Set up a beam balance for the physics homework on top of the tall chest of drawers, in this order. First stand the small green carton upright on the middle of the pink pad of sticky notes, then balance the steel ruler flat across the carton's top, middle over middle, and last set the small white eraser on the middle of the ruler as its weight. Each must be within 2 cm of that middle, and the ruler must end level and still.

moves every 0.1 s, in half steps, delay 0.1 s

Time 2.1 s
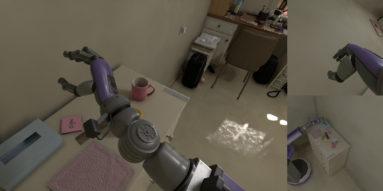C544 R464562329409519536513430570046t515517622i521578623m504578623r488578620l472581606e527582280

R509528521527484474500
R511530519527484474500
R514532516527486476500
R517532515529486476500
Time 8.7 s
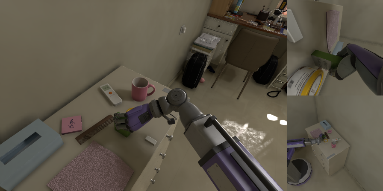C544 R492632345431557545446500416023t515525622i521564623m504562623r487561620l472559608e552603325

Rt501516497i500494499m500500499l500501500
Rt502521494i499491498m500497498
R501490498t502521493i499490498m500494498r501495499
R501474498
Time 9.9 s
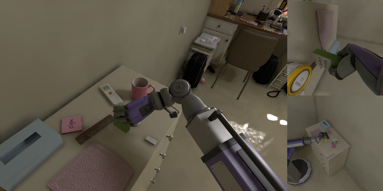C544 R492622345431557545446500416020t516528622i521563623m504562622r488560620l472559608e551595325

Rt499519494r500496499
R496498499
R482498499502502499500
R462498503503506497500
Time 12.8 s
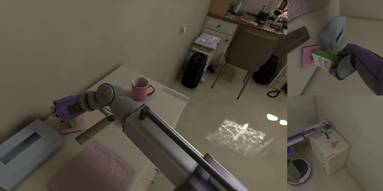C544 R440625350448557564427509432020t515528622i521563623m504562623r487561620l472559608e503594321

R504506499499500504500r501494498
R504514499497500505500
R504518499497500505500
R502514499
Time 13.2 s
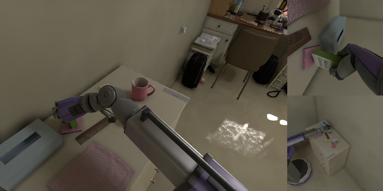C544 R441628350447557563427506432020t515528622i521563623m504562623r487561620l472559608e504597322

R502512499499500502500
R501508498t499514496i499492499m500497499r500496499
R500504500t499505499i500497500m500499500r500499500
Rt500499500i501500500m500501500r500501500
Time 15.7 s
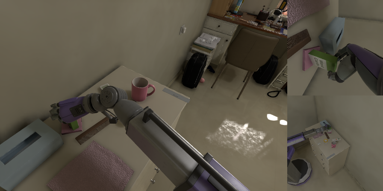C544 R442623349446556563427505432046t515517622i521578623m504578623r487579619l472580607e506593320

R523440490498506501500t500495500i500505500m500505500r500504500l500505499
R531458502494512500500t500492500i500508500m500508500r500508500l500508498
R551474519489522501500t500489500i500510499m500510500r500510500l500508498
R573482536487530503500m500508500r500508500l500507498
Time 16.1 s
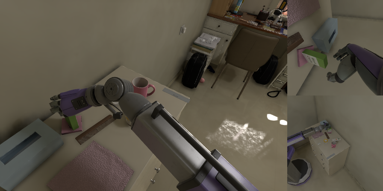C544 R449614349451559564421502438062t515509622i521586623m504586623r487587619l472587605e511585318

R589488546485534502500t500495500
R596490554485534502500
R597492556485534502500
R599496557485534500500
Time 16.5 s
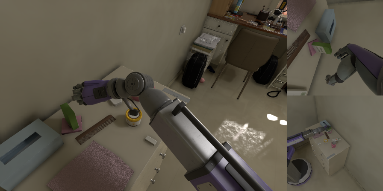C544 R468612360466565567409495458070t515505622i521590622m504590623r487591619l472591603e525583321

R597498556485532500500
R595498556485530500500
R598500559487532501500
R597500556487532501500
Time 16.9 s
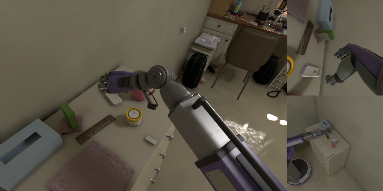C544 R489612372480572566402491480071t515505622i521590622m504591623r487591619l472591603e539582327

R597502556487532501500
R597502556485532500500
R597506558485530500500
R597508558485530500500
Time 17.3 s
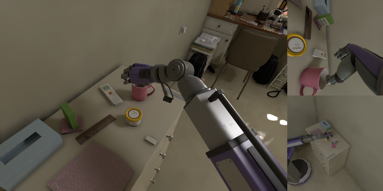C544 R509613384493579561401489503071t515505622i521590622m504591623r487591619l472591603e551581334

R595514556485532500500
R594518553486532498500
R592526553486532498500
R590534550486532498500
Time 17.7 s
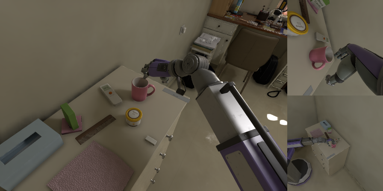C544 R529618396505585552404490526071t515505622i521590622m504591623r487591619l472591603e562581342

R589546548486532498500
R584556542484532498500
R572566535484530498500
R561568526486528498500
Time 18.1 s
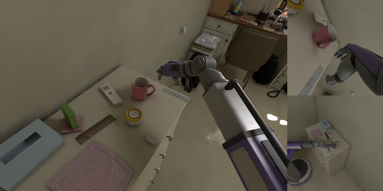C544 R546629405516590540412495547071t515505622i521590622m504591623r487591619l472591603e570588351

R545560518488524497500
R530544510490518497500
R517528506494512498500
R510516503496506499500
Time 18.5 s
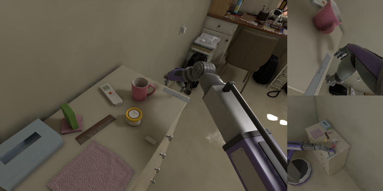C544 R554639408522593531419500559071t515505622i521590622m504591623r487591619l472591603e573594355

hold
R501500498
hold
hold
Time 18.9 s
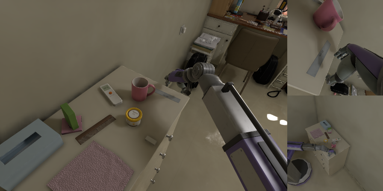C544 R554640408523593530420501559071t515505622i521590622m504591623r487591619l472591603e573595355

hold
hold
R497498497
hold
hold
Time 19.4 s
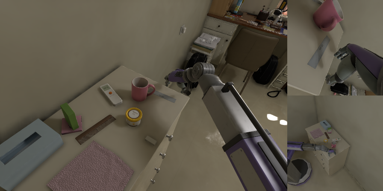C544 R554640408523593530420501559071t515505622i521590622m504591623r487591619l472591603e573595355

hold
R498498483497498495500
R497498462495496488500
R498502437490490483500
R497508425487488478500
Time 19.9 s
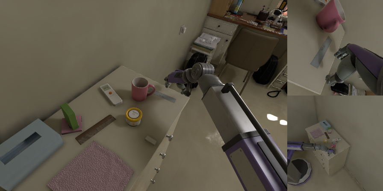C544 R554640403527592528419506558071t515505622i521590622m504591623r487591619l472591603e571594351

R498514446491492485500
R498520475496496493500
R499522496
R501518498
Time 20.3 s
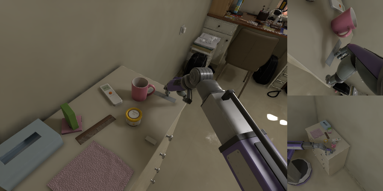C544 R554644394534591525417516553071t515505622i521590622m504591623r487591619l472591603e569596346

R513510491
R527508484
R541506478i501498501
R548506473i502495501
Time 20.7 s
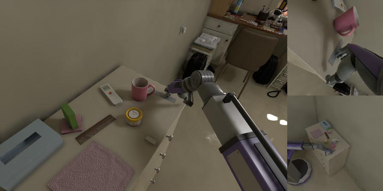C544 R557645393532591526416515553073t515505622i520595621m504591623r487591619l472591603e573597343

R551506472i502493502
R549504471i502492502
R546504473i503490502
R541504478i503490502
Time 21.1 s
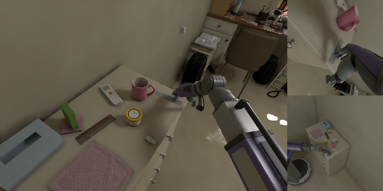C544 R567645387532591526416515553073t515505622i520594622m504591623r487591619l472591603e581597338

R531506483
R521506489i502491501
R512504493
R507500498
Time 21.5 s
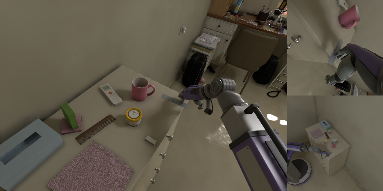C544 R572645385532591526416514553071t515505622i521591622m504591623r487591619l472591603e585597335

R502496499
R501490498
R501474498
R500460500498504499500i499504500
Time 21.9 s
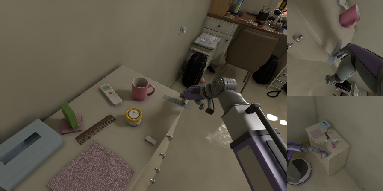C544 R573644384533591525416516553068t515505622i522584623m504591623r487591619l472591603e585595336

R500468500495512505500i499506500
R501486498491522510500
R502494499488528513500
R503494497485532517500
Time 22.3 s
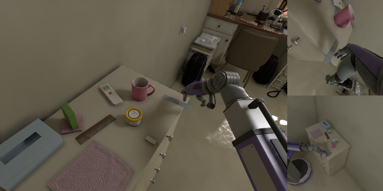C544 R573639384531593517422515561071t515505622i522590623m504591623r487591619l472591603e585591337

R503496497485534517500
R503496497485536517500t500501500i499498500m500498500r500498500l500499501
R503496497486534515500t500505500i499495500m500495500r500495500l500496502
R503496497486534515500t500508500i500492500m500492500r500492500l500493502
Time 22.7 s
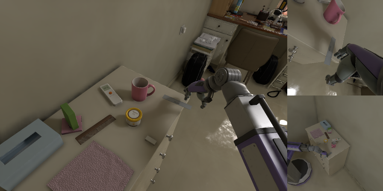C544 R574638383522598500437514576069t515505622i521588623m504589623r487590619l472591604e587589340

R503496497485534517500t500510500i500491500m500490500r500490500l500491503
R505496497485534517500t500509500i500490500m500489500r500489500l500491502
R505496497485534517500t500506500i500489500m500489500r500489500l501492502
R505496495485534517500t500505500i500489500m500489500r500489500l501492501
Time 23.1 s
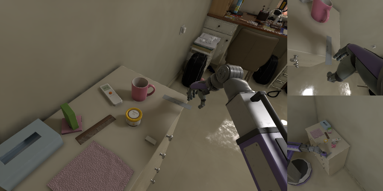C544 R574638382509599486455517588046t515516622i521576623m504577623r487577620l472580607e589588342

R503498495485534517500t500505500i500495500m500494500r500495500l500491501
R503498495486534515500t500506500i500496500m500494500r500495500l500495500
R505498495486534515500t500508500i500497500r500496500l500495500
R505496495485534517500t500504500i500497500
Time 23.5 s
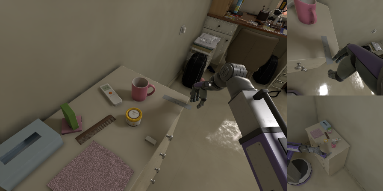C544 R575637381492597475476523594030t515523622i521568623m504567623r487568620l472571608e591588344

R505498495485534517500t500505500
R505498495485534517500t500503499i500498500m500499499
R505500495485532517500t500509497i500495499m500498499
R506500493485532517500t499500500i501500500m500501500
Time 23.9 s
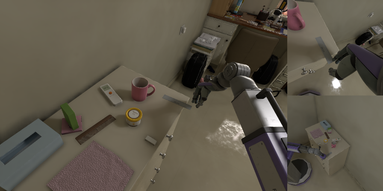C544 R575637380474591469496531595021t515529622i521565623m504565623r487566619l472568608e595588345

R506500493485534517500t500499501i500502500m500501500
R508500494485534517500
R508500494485534519500
R508502494485532517500
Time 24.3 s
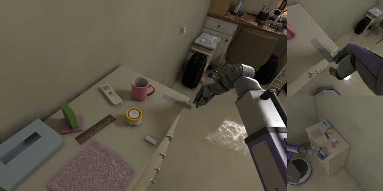C544 R576637379455583468514542590022t515529622i521566623m504566622r487566619l472568608e599589345

R506502493485532517500
R506502493485532519500
R508502494485532519500
R508504494485532519500
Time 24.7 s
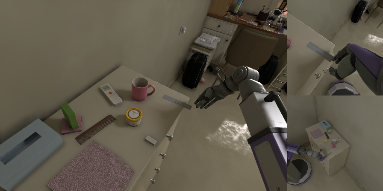C544 R577637379438573471527554580022t515529622i521566623m504566622r487566619l472568608e604592344

R506506493487532519500
R506508493487532519500
R508508494484532521500
R507508496484532521500
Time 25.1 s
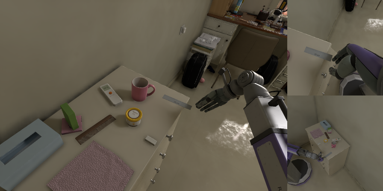C544 R578639378423561480536566566022t515529622i521566623m504566622r487566619l472568608e608595342

R505508495486532521500
R506510493486530521500
R506512493486530521500
R505512495486530521500
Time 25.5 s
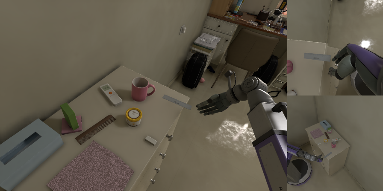C544 R580640378412547493537578550022t515529622i521566623m504566622r487566619l472568608e613600339

R503514497486532523500
R503516495486530523500
R503516495486530521500
R503516497486530521500
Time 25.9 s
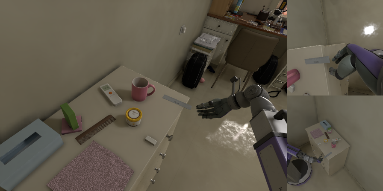C544 R580643378406532509533588533022t515529622i521566623m504566622r487566619l472568608e616606335

R501516498488530524500
R501516498488530524500
R499516498488530524500
R497514497488530524500
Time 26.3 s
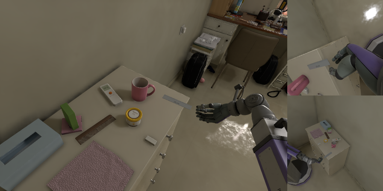C544 R581646378405518527523596518022t515529622i521566623m504566622r487566619l472568608e617612330

R494516498487530526500
R494514500487528526500
R491514502488528524500
R489512501488526522500
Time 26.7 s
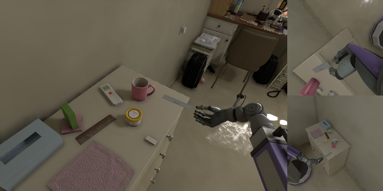C544 R580649379411505545508600505022t515529622i521566623m504566622r487566619l472568608e617618326

R492508500492518514500
hold
hold
hold
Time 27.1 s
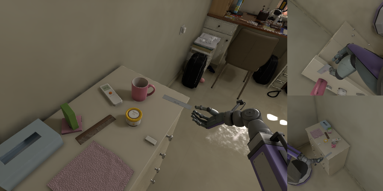C544 R579650380416500555500600500022t515529622i521566623m504566622r487566619l472568608e616620324

R484500506
R470500513
R464500518
R468498519
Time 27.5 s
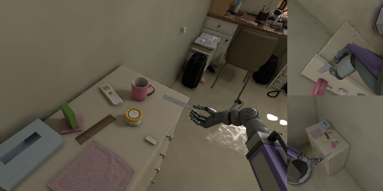C544 R576650382416500554500600500022t515529622i521566623m504566622r487566619l472568608e612620327

R473498516
R481500511
R488500505
hold
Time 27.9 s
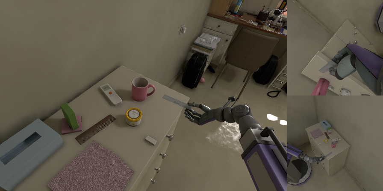C544 R571650385416500554500600500022t515529622i521566623m504566622r487566619l472568608e609620329

R499498498
Rt500504500i500498500m500498500r500496500l500496500
Rt500505500i500497500m500496500r500495500l500495500
Rt500505500i500496500r500495500l500495500
Rt500505500i500496500m500496501r500495500l500496500
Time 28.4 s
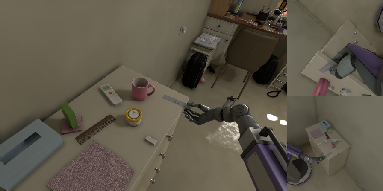C544 R571650385416500554500600500015t515533622i521564623m504563622r487562620l472564608e609620329

Ri500496499m500496500r500495500l500495500
Rt500504500i500496499m500495500r500495500l500495500
Rt499504500i500498500m500495500r500495500l500495499
Rt499504500i500501500m500495500r500495500l500495499
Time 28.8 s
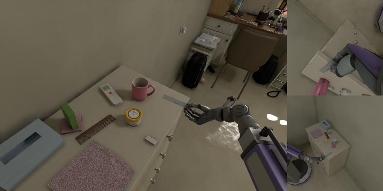C544 R571650385416500554500600500005t516538622i521558622m504557623r487556620l472558608e609620329

Rt500504500i500501500m500495500
Rt500504500i500498500m500496500l501500500
R498490499499500502500t500500499i500499500m500500499l500501500
R498472499503500505500t500500499m500500499
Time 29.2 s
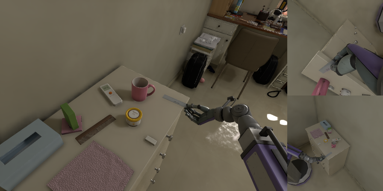C544 R571650385416500554500600500000t515540623i521558622m504554624r487552620l473555607e609620329

R499458498506500510500i500498500
R499454498508500510500i500496499
R499460498506500510500i500496499l500501501
R499472498504498507500i500496499
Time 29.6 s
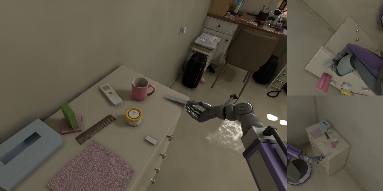C544 R571642385416493554494600504000t515540622i521556621m504554623r487551620l472555607e610616328

R501484498t501505499i500499500r500498500l501504501
R500492500501500502500t502514495i500496499m500497499l501499500
Rt503522490i499492497m500494497l500499500
Rt503521489i499490496m501493496
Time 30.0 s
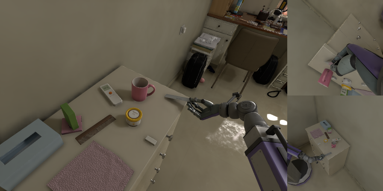C544 R571639385416490554491599505000t515542621i521555621m504554623r487550620l473557607e611615328

Rt502519490i499488495m501491496r500499500l500499500
Rt502518491i500487495
Rl500499500
Rl500499500
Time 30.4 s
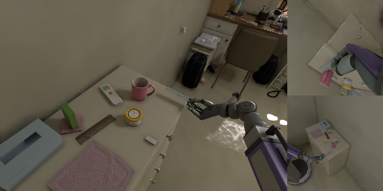C544 R571639385416490554491599505000t515544621i521555621m504554623r487549620l472556607e611615328

hold
hold
R489494493502494499500
R481488487505486497500
